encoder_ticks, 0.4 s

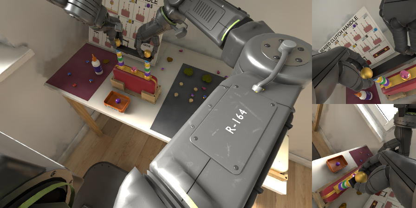R joints 90 25 -97 73 128 -69 -73, 531 -32 256, 0 0 -100, -39 92 0, 21, tips 12 22 105, 20 55 106, 6 55 106, -8 34 55, -18 33 50. L joints 108 30 -118 113 59 -71 103, 529 89 256, 0 0 -100, -98 -19 0, 20, tips 13 -22 104, 20 -56 105, 5 -55 105, -8 -34 56, -18 -33 50. Torso joints 788. Base. Camera 149 -220 644, 47 17 -87, 41 -91 4
3075,2331,945,2880,3499,1257,1216,21,12,22,105,20,55,106,6,55,106,-8,34,55,-18,33,50,3281,2386,706,3329,2716,1242,3218,20,13,-22,104,20,-56,105,5,-55,105,-8,-34,56,-18,-33,50,788,0,0,2048

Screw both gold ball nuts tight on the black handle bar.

3129,2399,873,3023,3434,1457,1502,3,13,30,102,19,48,104,5,52,104,-8,34,52,-17,33,48,3297,2456,682,3346,2705,1425,2970,2,14,-39,99,19,-48,103,5,-47,102,-8,-34,52,-17,-33,48,787,0,0,2048
